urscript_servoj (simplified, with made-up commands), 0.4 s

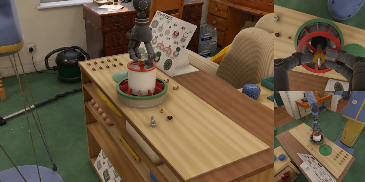R joints 105 48 -119 120 -69 -1 58, 642 -267 182, 0 1 -100, -20 98 1, 32, tips 0 -28 158, 15 26 160, -15 26 160. Torso joints 784. Base. Camera 66 -1439 706, 38 81 -46, 90 -43 -1
servoj([1.8271, 0.8296, -2.0789, 2.0933, -1.2033, -0.0096, 1.0128])
rq_move(202)
set_thumb([0.000, -0.028, 0.158])
set_index([0.015, 0.026, 0.160])
set_middle([-0.015, 0.026, 0.160])
set_torso([0.784])
set_base([0.000, 0.000, 0.0000])

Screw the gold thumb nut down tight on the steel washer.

servoj([1.8641, 0.8160, -2.1289, 2.0985, -1.1708, -0.0030, 0.2325])
set_thumb([0.000, -0.028, 0.159])
set_index([0.015, 0.027, 0.160])
set_middle([-0.015, 0.027, 0.160])
set_torso([0.782])
set_base([0.000, 0.000, 0.0002])
